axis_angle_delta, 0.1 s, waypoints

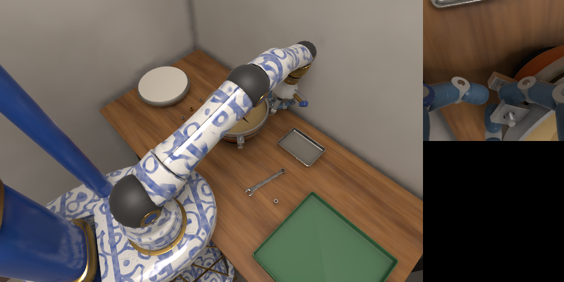R 574 293 866, -21 7 -98, -93 29 22, 13, tips 0 -14 133, 13 7 133, -12 7 133. Base. Camera 172 -254 1642, 14 54 -83, 93 -35 -7

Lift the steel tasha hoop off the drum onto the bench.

position: -0.2 -0.4 1.5; rotation: 0.16 -0.98 -0.09 3.5; gripper: 1.2; thumb: 0.0 0.0 0.0; index: -0.2 0.0 -0.1; middle: 0.0 -0.1 0.0
base: 0.0 0.0 0.0
